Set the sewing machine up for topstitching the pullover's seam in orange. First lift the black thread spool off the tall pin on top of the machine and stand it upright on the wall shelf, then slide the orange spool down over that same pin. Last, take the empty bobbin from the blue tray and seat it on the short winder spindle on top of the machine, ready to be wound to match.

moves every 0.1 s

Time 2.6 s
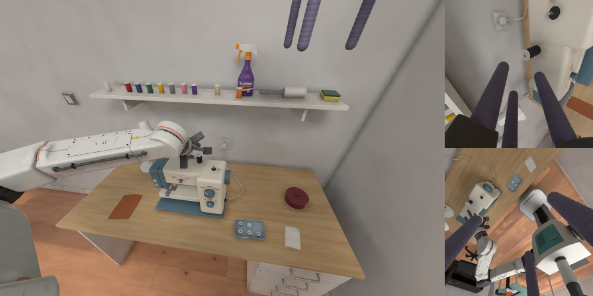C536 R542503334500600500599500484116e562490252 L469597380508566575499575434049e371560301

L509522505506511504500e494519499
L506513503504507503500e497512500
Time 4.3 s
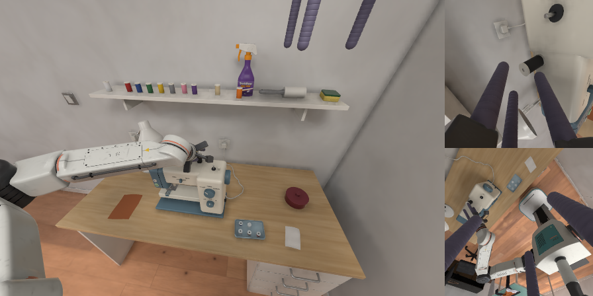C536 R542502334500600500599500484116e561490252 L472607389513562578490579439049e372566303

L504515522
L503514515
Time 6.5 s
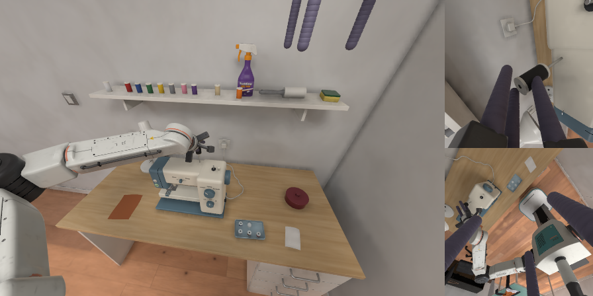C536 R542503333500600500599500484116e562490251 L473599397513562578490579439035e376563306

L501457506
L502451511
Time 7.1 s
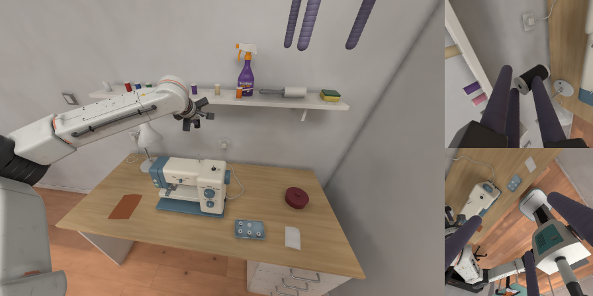C536 R542503334500600500599500484116e561490251 L473567405513562577490578439035e382551308

L502448515e519482508
L503450518
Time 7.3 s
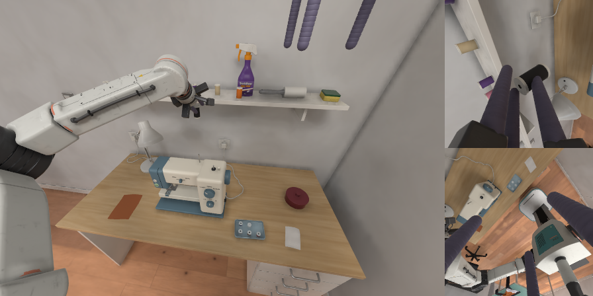C536 R542503333500600500599500484116e561490251 L474556409513562577490578439035e386547310

L504455526
L505461534
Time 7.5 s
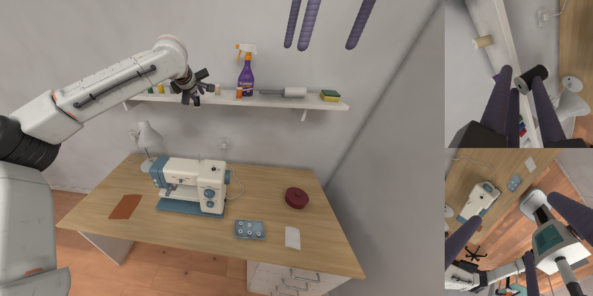C536 R542503333500600500599500484116e562490251 L474544417513563577490578438035e396541313

L506473540e535494518
L506484544e537500520
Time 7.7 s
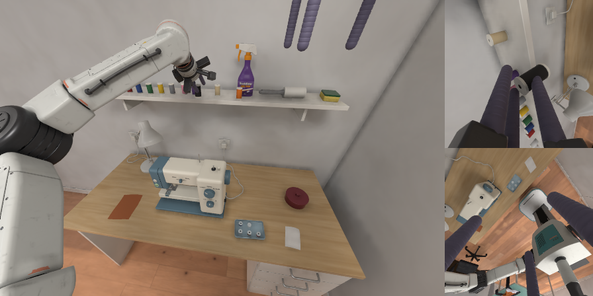C536 R542503334500600500599500484116e561490251 L476539426513563577490578438035e404540318

L505494545502499500500e537502518
L505497543e538503516
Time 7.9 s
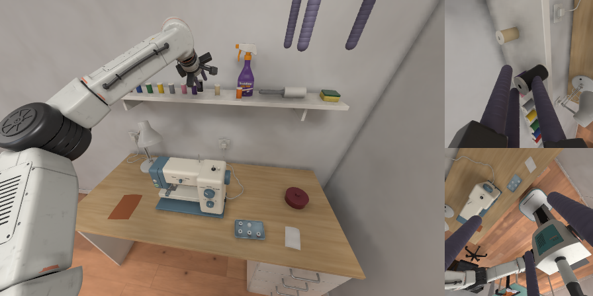C536 R542503333500600500599500484116e561490251 L477538436513563577490578438035e413540320

L505500539e539504515
L505500532e537504513
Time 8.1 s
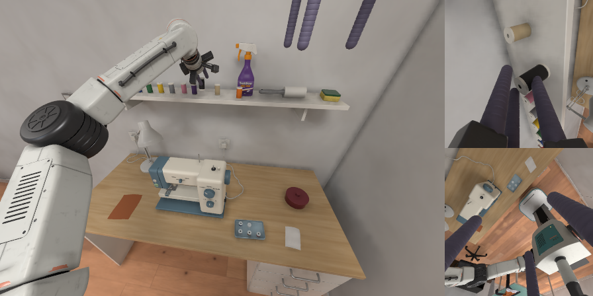C536 R542502333500600500599500484116e561490251 L478538443513562577490578438035e417540322

L503500523
L502500513
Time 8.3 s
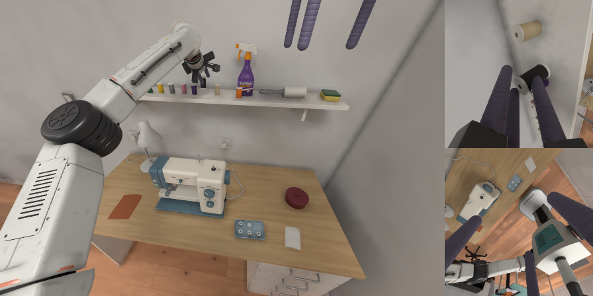C536 R542503333500600500599500484116e561490251 L479538448513562577490578439035e423540323

L500500504
L499499500
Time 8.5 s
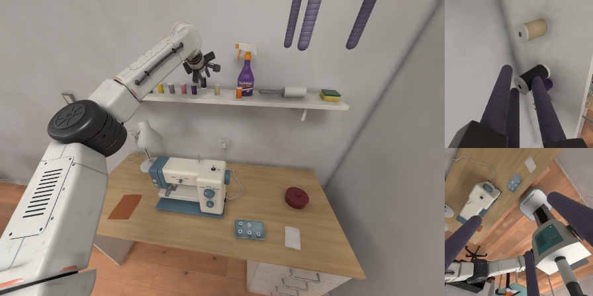C536 R542503333500600500599500484116e561490251 L479538450512562578490579439035e424541324

hold
hold
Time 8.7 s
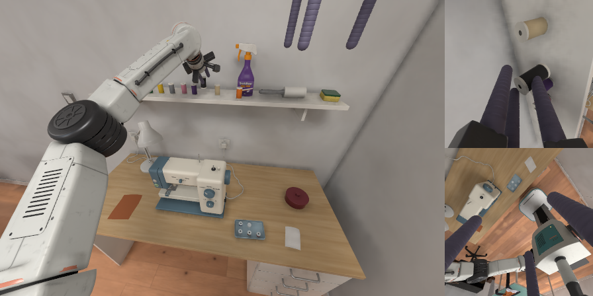C536 R542503333500600500599500484116e561490251 L479538450512561578490579439035e425541324

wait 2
L501499498
L501500498
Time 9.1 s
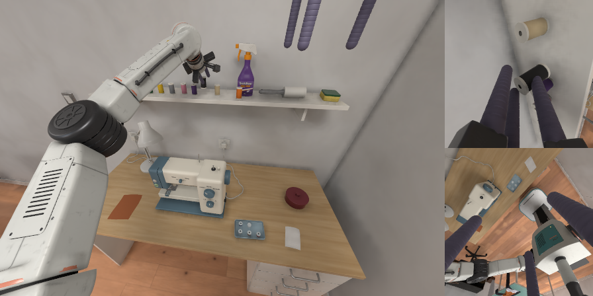C536 R542503333500600500599500484116e561490251 L479538450512561578490579439035e425541324

L503505503
L505511510
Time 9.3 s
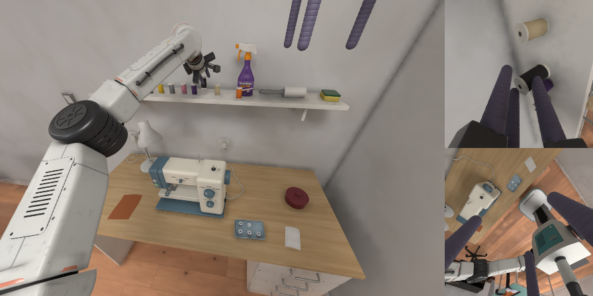C536 R542503333500600500599500484116e561490251 L479539451512561578490579439035e426541324

L506517512
L504521509
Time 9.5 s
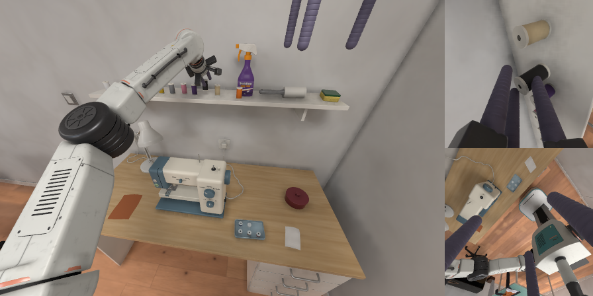C536 R542503333500600500599500484116e561490251 L480543454512562578490579439035e429542325

L502517504
L500510500500500500513
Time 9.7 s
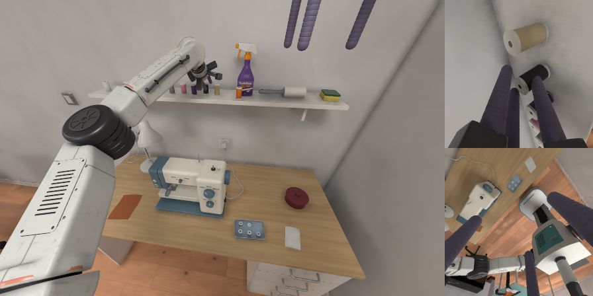C536 R542503333500600500599500484116e561490251 L481547456512562578490579439035e428544325

L500504497
hold
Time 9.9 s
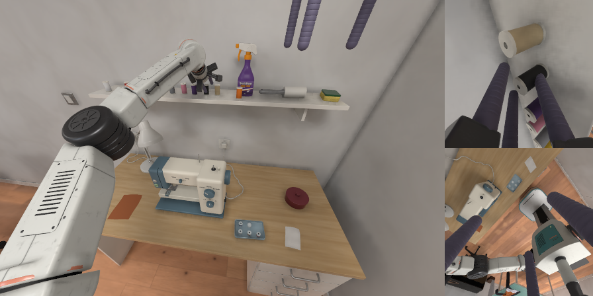C536 R542502333500600500599500484116e561490251 L481549456512562578490579439048e427545326

hold
hold
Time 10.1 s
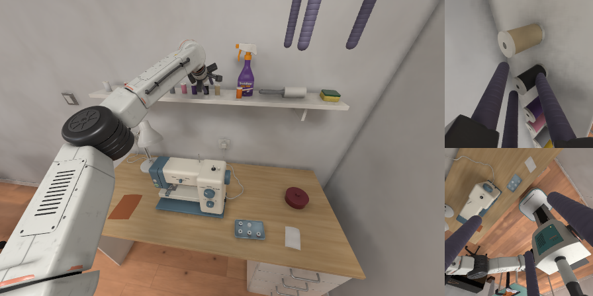C536 R542503333500600500599500484116e561490251 L481549456512562578490579439048e427545326

hold
hold
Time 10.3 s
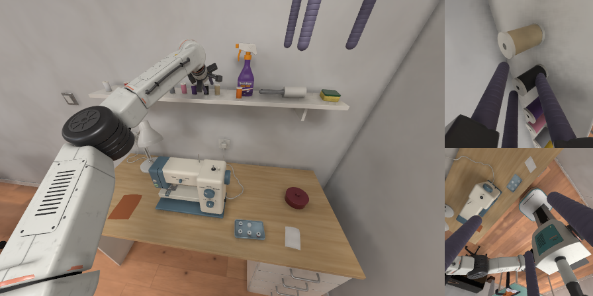C536 R542503333500600500599500484116e561490251 L481549456512562578490579439048e427545326

L500498498
hold
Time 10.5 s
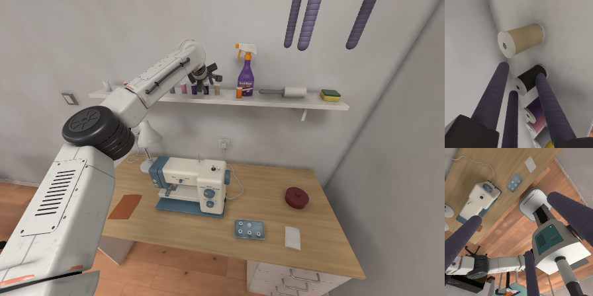C536 R542503333500600500599500484116e561490251 L481549456512562578490579439048e427545326

hold
L500491494
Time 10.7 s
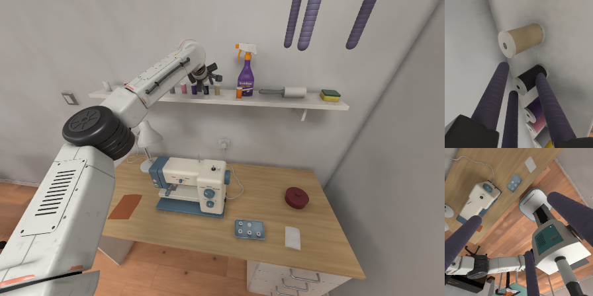C536 R542503333500600500599500484116e561490251 L481548456512562578490579439048e428545326

L499481489e502497499
L504471480
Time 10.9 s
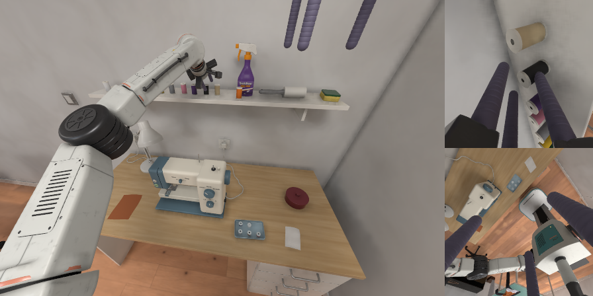C536 R542503333500600500599500484116e561490251 L481544453512562578490579439048e427544325

L512467473
L526475470
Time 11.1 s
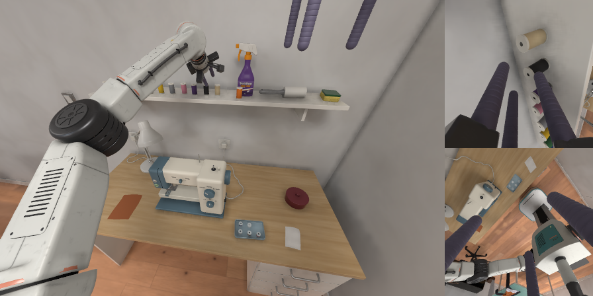C536 R542503333500600500599500484116e562490251 L484536447512561578491579439048e426540324

L540490471e510493497
L548500472e515497500
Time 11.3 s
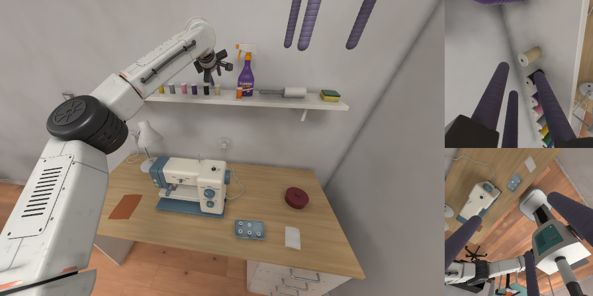C536 R542502333500600500599500484116e561490251 L494536441512561578490579439048e427538323

L549502473e517496500
L548501473e521495500
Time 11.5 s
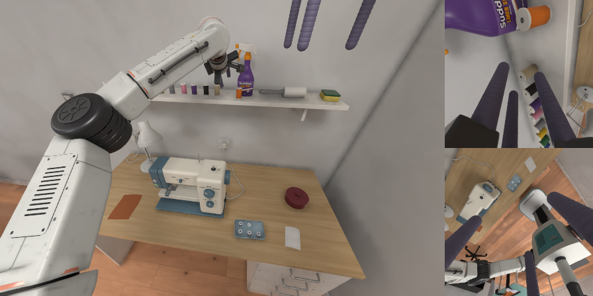C536 R542503333500600500599500484116e561490251 L504536435512561578490579439048e430537323

L546500472
L539500475
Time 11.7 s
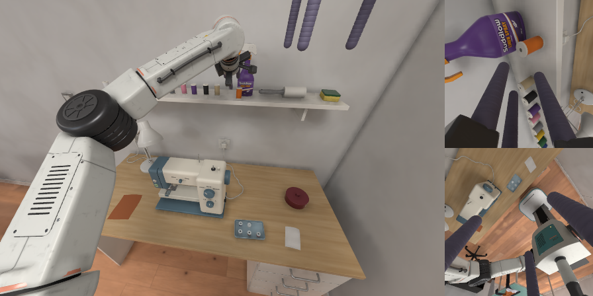C536 R542503333500600500599500484116e561490251 L514537429512562578490579439048e434535322

L530500481
L518500488
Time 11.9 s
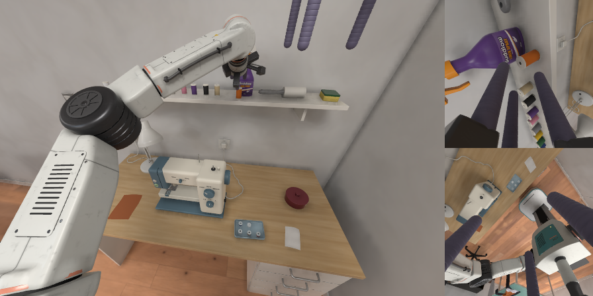C536 R542503333500600500599500484116e561490251 L520537426512561578490579439048e437533322

L509501494
L502500498
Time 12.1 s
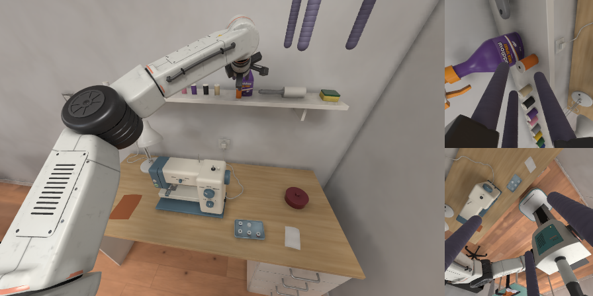C536 R542503333500600500599500484116e561490251 L521537425512562578490579439048e438533321

hold
L500498498
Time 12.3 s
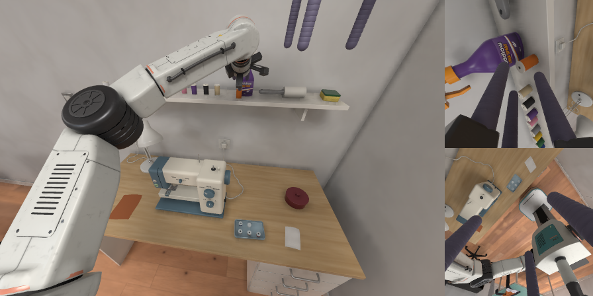C536 R542503333500600500599500484116e561490251 L521537425512562578490579439048e439533321

hold
hold
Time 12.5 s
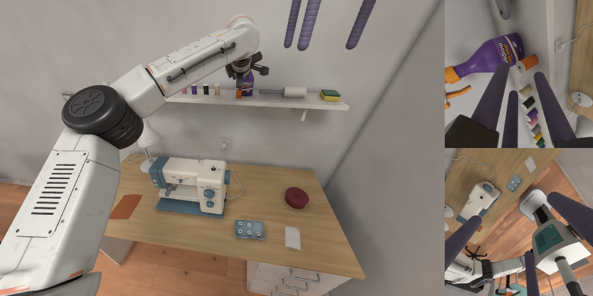C536 R542503333500600500599500484116e561490251 L521537425512562578490579439048e439532321

hold
hold
L498499498
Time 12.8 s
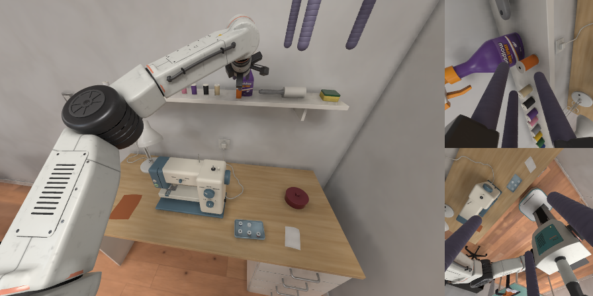C536 R542503333500600500599500484116e561490251 L521537425512562578490579439048e439532321

Le500506503
L499499498
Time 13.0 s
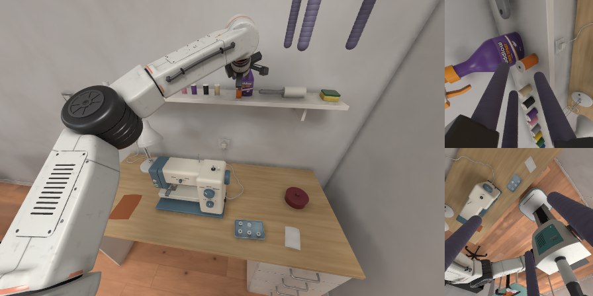C536 R542503333500600500599500484116e561490251 L521537425512562578490579439048e438533321

hold
hold
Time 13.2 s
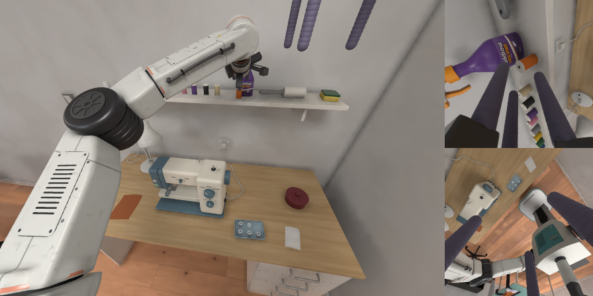C536 R542503333500600500599500484116e561490251 L521537425512562578490579439048e438534322

L500502506
L501505514
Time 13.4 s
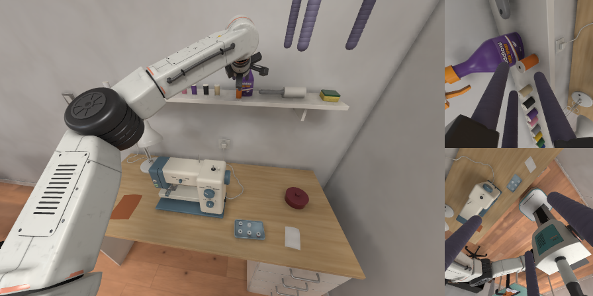C536 R542503333500600500599500484116e561490251 L521538426512562578490579439048e439534322

L502509521
L502511524
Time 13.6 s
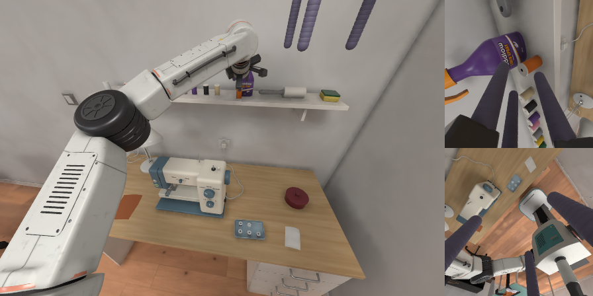C536 R542503333500600500599500484116e561490251 L521540431512562578490579439048e443535323

L501512520
L501512513
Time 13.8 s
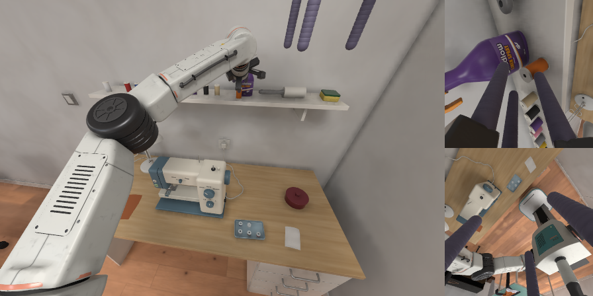C536 R542503333500600500599500484116e561490251 L522543436512562577490578439048e446537323

L501511507
L500510505e505511504
